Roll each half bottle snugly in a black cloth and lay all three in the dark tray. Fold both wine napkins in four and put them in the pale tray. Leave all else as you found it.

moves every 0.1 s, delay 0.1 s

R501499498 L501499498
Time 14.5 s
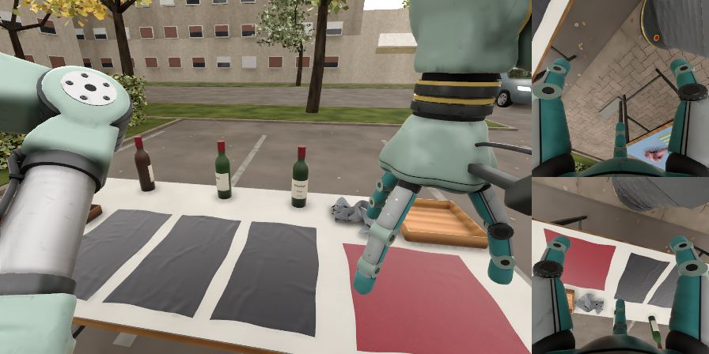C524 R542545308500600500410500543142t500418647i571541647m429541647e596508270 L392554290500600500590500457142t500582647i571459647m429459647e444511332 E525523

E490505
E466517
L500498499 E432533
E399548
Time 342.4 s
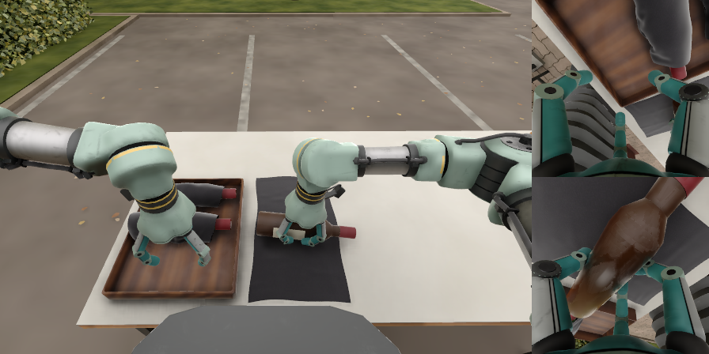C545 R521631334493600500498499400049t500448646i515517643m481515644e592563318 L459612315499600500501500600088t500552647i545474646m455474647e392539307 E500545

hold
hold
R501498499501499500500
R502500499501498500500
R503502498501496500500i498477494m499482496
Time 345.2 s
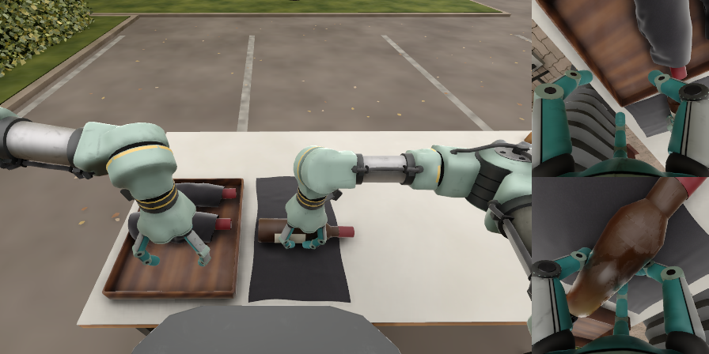C545 R522636335493600499506500400049t500448646i515517643m481514644e593567317 L459612315499600500501500600088t500552647i545474646m455474647e392539307 E500545

hold
R500497499
R500497498501500500500
hold
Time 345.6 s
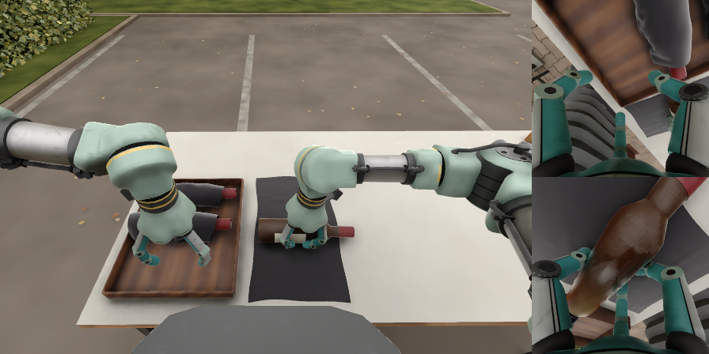C545 R522636335493600499506500400049t500448646i515517643m481514644e593567317 L459612315499600500501500600088t500552647i545474646m455474647e392539307 E500545

R500499498500500500500t500519497i496490497m502494498
Rt500502500i500499500m500499500
R500498499500501500500t500499500i501501500m499501500
Rt500498500i503501500m497501500
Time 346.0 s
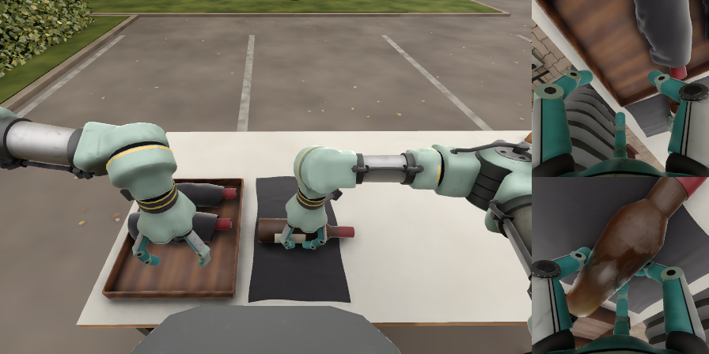C545 R522636335493600499506500400052t500446646i515519643m481516644e593567317 L459612315499600500501500600088t500552647i545474646m455474647e392539307 E500545

R500498499500501499500t500497500i504501500m496501500
R501498499500501499500t500494500i512504502m488504501
Rt500485500i532512503m470514501
R501498499500501499500i530510503m473513502
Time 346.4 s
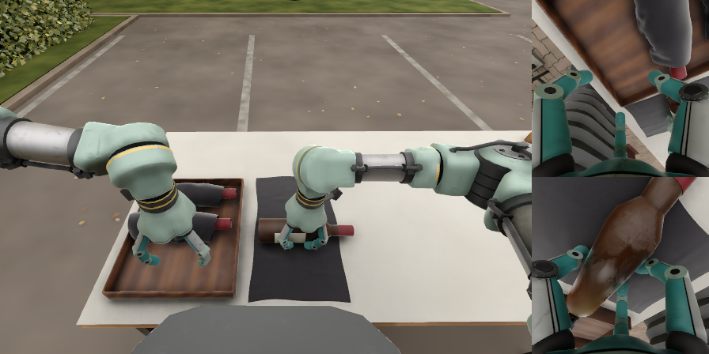C545 R522636335494600499505500400073t500438646i527523645m469520646e593566317 L459612315499600500501500600088t500552647i545474646m455474647e392539307 E500545

Rt500494500m481509501
R500498499500501499500t500503500i510502500
Rt500506500
Rt500507500m499500500
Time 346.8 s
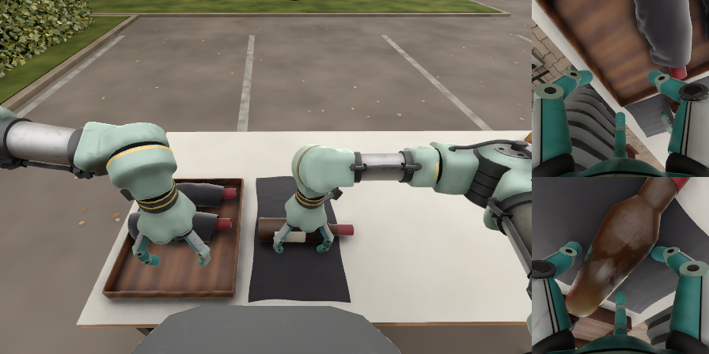C545 R522636335495600499504499400104t500435646i549529646m450529647e592565318 L459612315499600500501500600088t500552647i545474646m455474647e392539307 E500545

R500498499501501499500t500507500
hold
hold
hold
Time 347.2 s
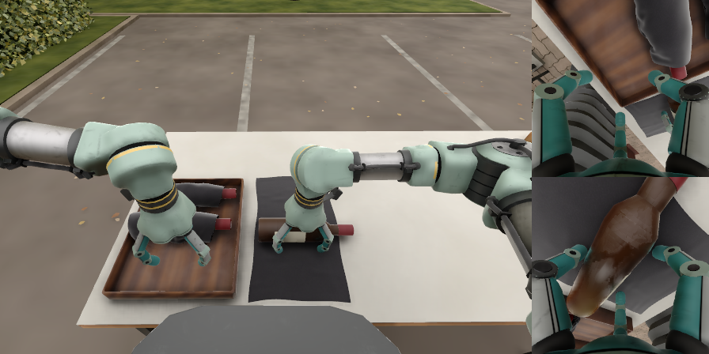C545 R522635335496600500503500400100t500441646i550529646m450529647e592565318 L459612315499600500501500600088t500552647i545474646m455474647e392539307 E500545

R500496499500501499500t500499500i502501500m498501500 Lt500493500i493504500m507504500
R500493499 L502499499t500488500i489506500m510506500
R500490499500501499500 L503499499t500488500m510506500
R500487499500501498500i501500500 L504499499t500498500i497501500m503502500
R500483499500502498500 L506499499500499499500t500493498i491505498m509505498
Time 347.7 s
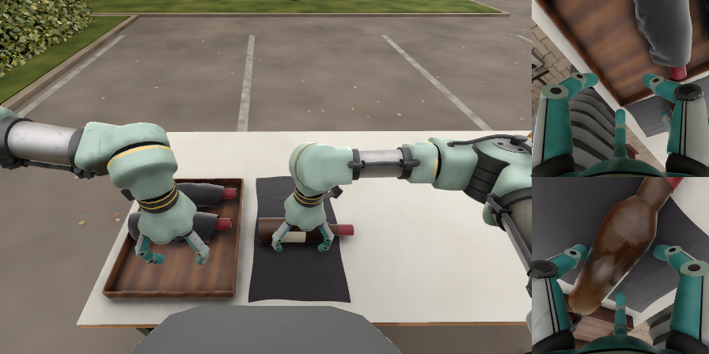C545 R522633335497600500502500400103t500440646i551530646m449530647e591562319 L460612315499600500501500600066t500541647i536479646m464479647e392539308 E500545

R500479500500502498500 L508499498t500498500i499501500m502501500
R501477499500502498500 L510499498t500492498i492505498m508505498
R501475498 L512500497t500499501i501500501m499500501
R502475496 L515501497t500496499i494504499m506503499
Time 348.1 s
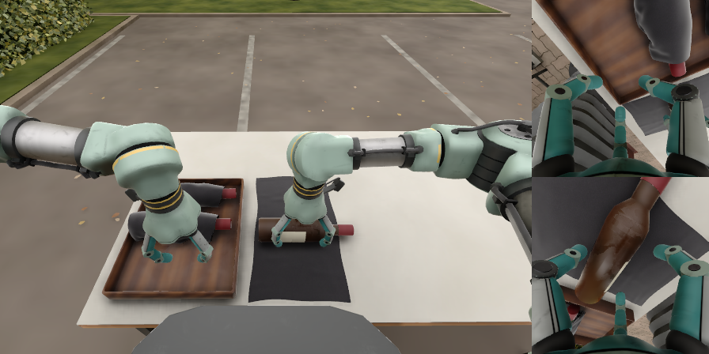C545 R522626335500600500500500400103t500440646i552530646m449530647e590555320 L463612315500600500500500600055t500536646i531482645m469482645e395540310 E500545

R502476496t500505500i496498500m503498500 L517502496t500502501i502499501m498498501
R503481495t500513500i489494500m510494500 L517501496
R503488494t500512500i489494500m510494500 L517501496
R506494491i489494500m510494500 L516501496
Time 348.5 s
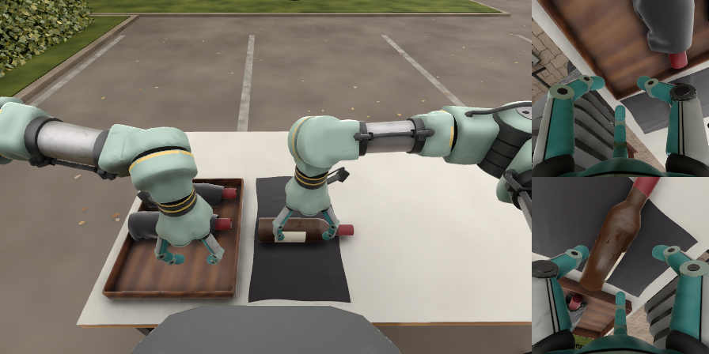C545 R523619334500600500499500400089t500448646i546527646m454527647e591550319 L469613314500600500500500600056t500537646i531482646m469482646e401541314 E500545

R508497488t500503500i490494500m510494500 L515501495m499500500
R512499485t500505500i491495500m509494500 L515500495
R514499482t500510500i496497500m504497500 L515499495
R516499480t500505500i497498500m504498500 L515499495
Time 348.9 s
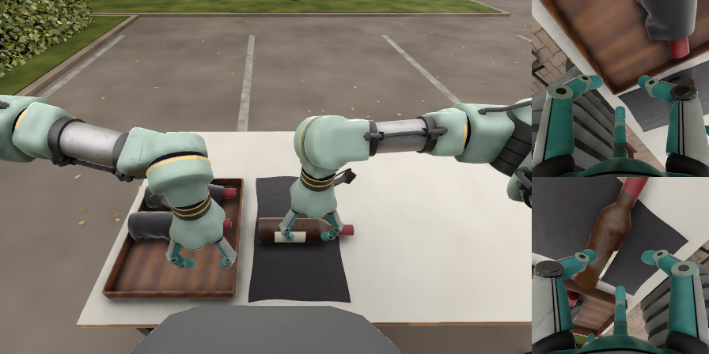C545 R526618329500600500499500400067t500455646i534520647m465520647e595549317 L474614312500600500500500600058t500537647i532482646m468481646e406542317 E500545

R516499479t500505500 L515500495
R516499479i495497499m505497499 L515500495
R515499479t500507498i490494497m510494497 L515500496
R512499481t500502500i497498500m503498500 L515501496
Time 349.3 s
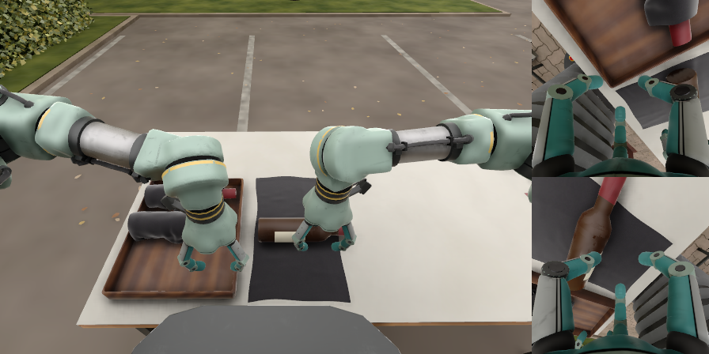C545 R531618322500600500499500400057t500462646i531518646m469518646e601548314 L479614311500600500500500600058t500537647i532482646m468481646e412543320 E500545

R509499483t500500501i503502501m497502501 L515501496
R507500485 L516503496
R506501485 L518504497
R505503485 L519507497
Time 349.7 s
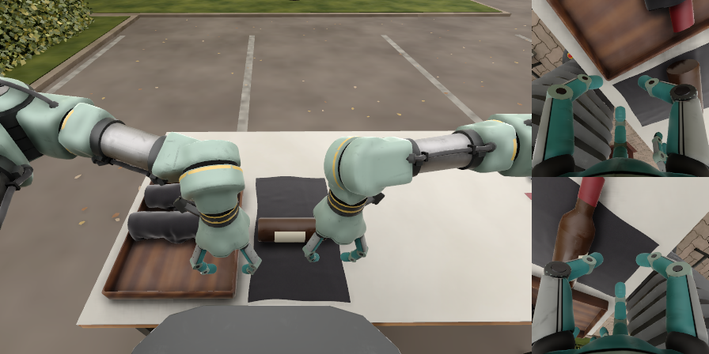C545 R535618316500600500499500400057t500463647i531518646m468518647e604548312 L485615310500600500500500600058t500537647i532482646m468481646e418544322 E500545

R505505485 L520508497
R505507486 L520511497
R504508487 L520512497
R503509488 L518513497
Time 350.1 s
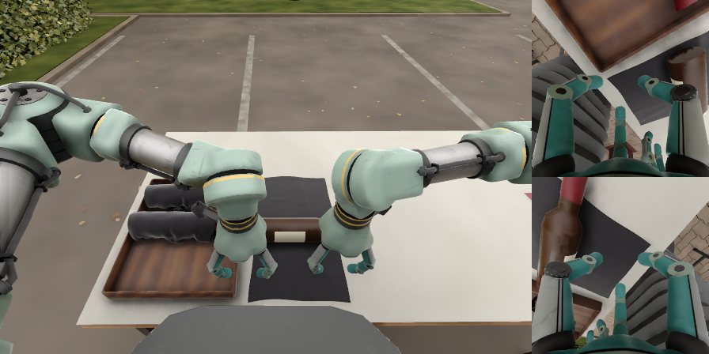C545 R537621311500600500499500400058t500463647i532519646m468519647e606550311 L493619310500600500500500600058t500537647i532482646m468481646e427548325 E500545

R502510489 L517514497
R502511491 L514515498
R501512493 L511516498
R501513495 L507516499
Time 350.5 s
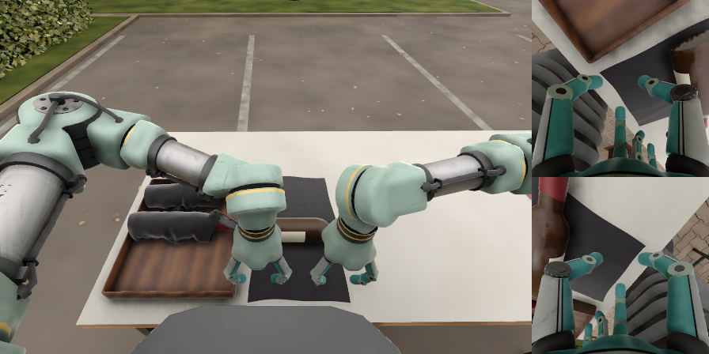C545 R538625308500600500499500400058t500463647i532519647m468519647e606554311 L499624309500600500500500600058t500537647i532482646m468481646e433552326 E500545

R500514497 L504516499
R499515498 L502517499
R499517499 L501518499
R499517499 L501517499
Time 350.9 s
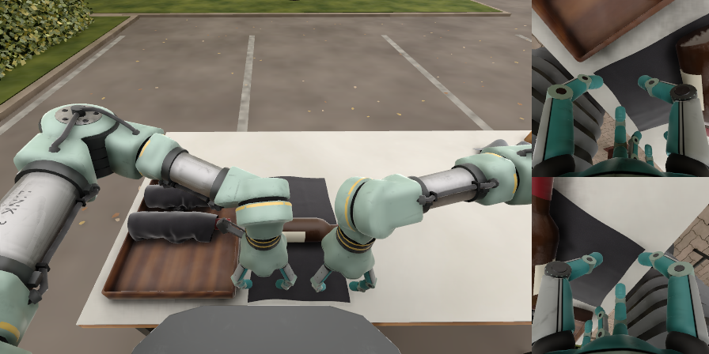C545 R538631307500600500499500400058t500463647i532519647m468519647e606559310 L501631309500600500500500600058t500537647i532482646m468481646e435557326 E500545

R499516499 L500515499
R499512499 L500512499
R499509499 L500509499
hold
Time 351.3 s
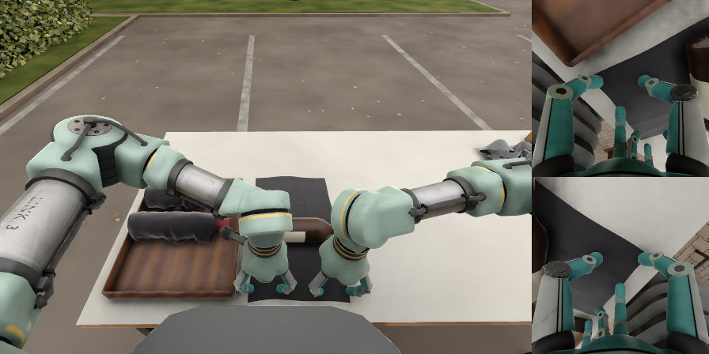C545 R538636307500600500499500400058t500463647i532519647m468519647e606563310 L501636309500600500500500600058t500537647i532482646m468481646e435561326 E500545

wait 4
R499499499
hold
hold
R499501499 L499501499
R499503499 L499503499
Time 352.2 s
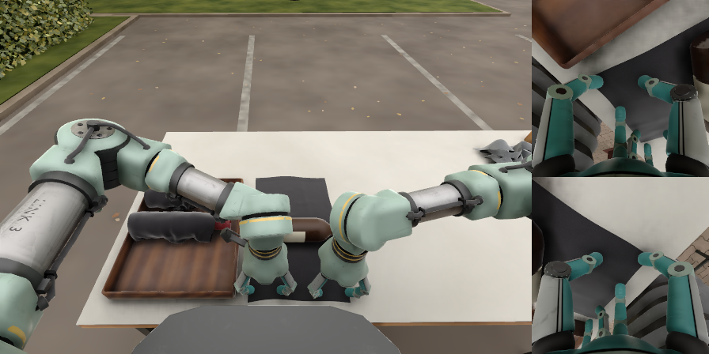C545 R538637307500600500499500400058t500463647i532519647m468519647e606564310 L501637309500600500500500600058t500537647i532482646m468481646e435561326 E500545

R500504499 L499504499
R500504499500500501500 L499504499
hold
hold
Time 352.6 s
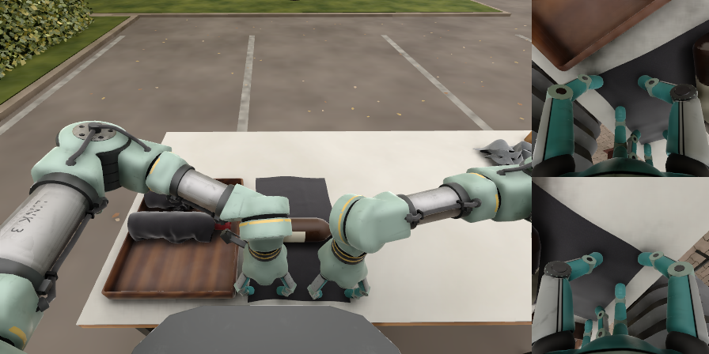C545 R538639307500600500499500400058t500463647i532519646m468519647e607566309 L501639309500600500500500600058t500537647i532482646m468481646e435563326 E500545

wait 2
R499501499 L499500499i501499500
Ri501500500 L499501499
R499502499
L499502499i501499501
hold
Rt500501499 Li500499501
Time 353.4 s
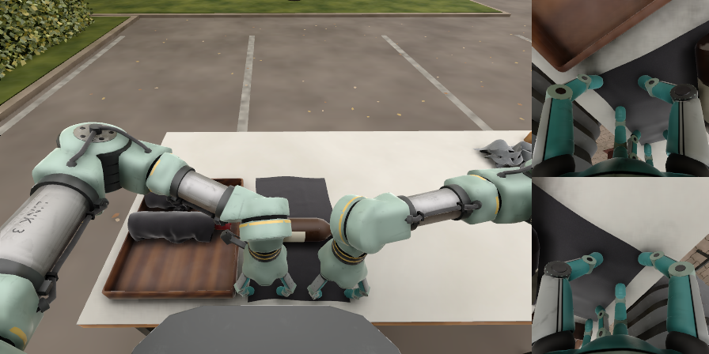C545 R538639308499600500499500400058t500463647i533519646m468519646e606566310 L501639309500600500500500600058t500537647i532482646m468482646e435563326 E500545

Ri499499500m501499500 Lt500495499i494503499m506503499
Rt500502500 Lt500491498i489506497m511506497
Rt500505499i495497499m505497499 Lt500488497i486508496m514508496
R500502499t500508498i491495498m510494497 Lt500491498i491505498m510506498
Rt500509498i489494498m511493497 Lt500495500i497501500m503502500
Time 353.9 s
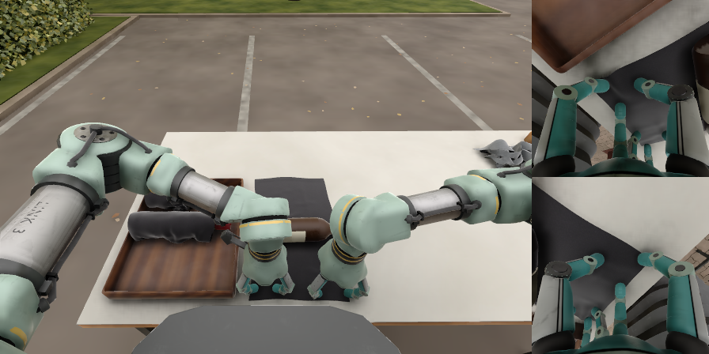C545 R538640308499600500499500400049t500467646i529517645m472516645e606566309 L501640309500600500500500600033t500528644i520489643m480488643e435563326 E500545

Rt500505499i494497499m506496499 L499501498i501499502m499499502
Ri498499501m501499501 L499501498500500501500t500500501i502498502m498498502
R499501497t500501501i501501502 L499502498t500500501i503499502m498499502
R499502498i502501501m498501501 Lm498499501
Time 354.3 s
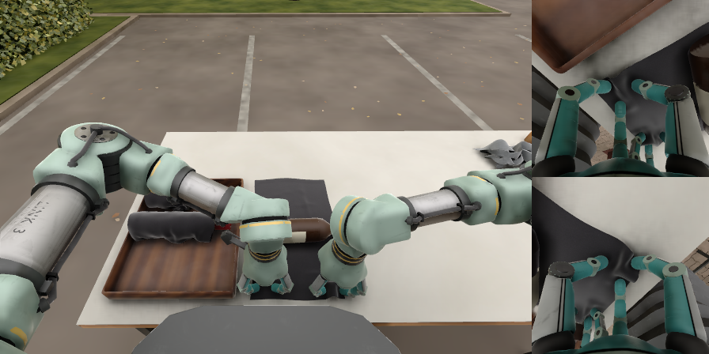C545 R538640308499600500499500400038t500471645i523513644m477513645e607566309 L501640309500600501500499600034t500527645i521488645m479488645e436563326 E500545

Rt500501501i503502501 Lt500500501i503499501m497498501
Rm498501501
Ri503502501m498501501 Lm497498501
Rt500499501m497502502 Lt500502501i503498502m496498502
R500502497t500496501i505503502m495503502 L499502498t500505501i506496502m494497502
Rt500494501i506503502m494504501 Lt500507501i508495502m492495502
Rt500494501i506503502m493504501 Lt500507501m492495502
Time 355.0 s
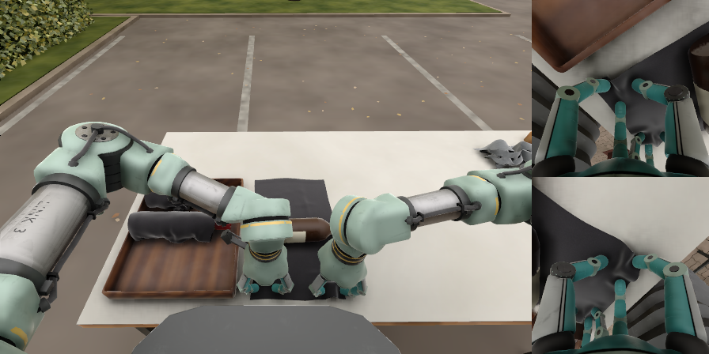C545 R538640308499600500499500400043t500469646i526514645m475514646e607566310 L501640309500600501500499600039t500530646i523486645m477487645e436563326 E500545

Rt500494501i506504502m494504501 L499502499t500507501i509495502m491495502
Ri506504502m495504501 Lt500506501i510495502m491495502
R500502499t500496501i506505502m495503501 Li510495502m490495502
Rt500499500i503502501m498501501 Lt500503501i508496502
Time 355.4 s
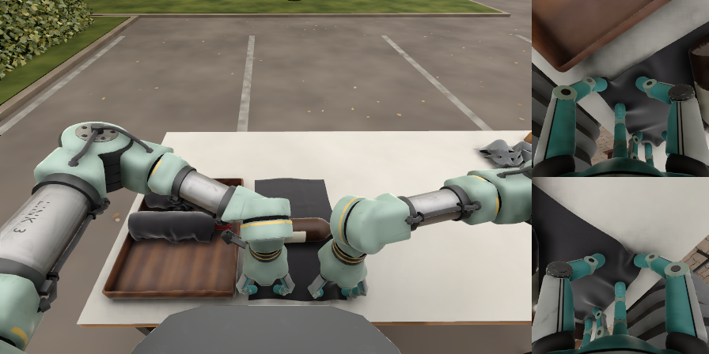C545 R538640308499600500499500400051t500466646i528516646m470517646e607566310 L501639309500600500500500600049t500534646i527483646m473484646e436563326 E500545

Rt500504499i497498499m505498499 Lt500502501i508497502
Rt500508498i491495498m510495498 Li504499501m496498501
Rt500511497i487492496m514492496 Lt500497499i497503499m503502499
Rt500511497i486492495m514492495 L499502499t500493498i491506497m509506497
R500502498t500508498i492495497m508495497 Lt500488497i485510495m515509495
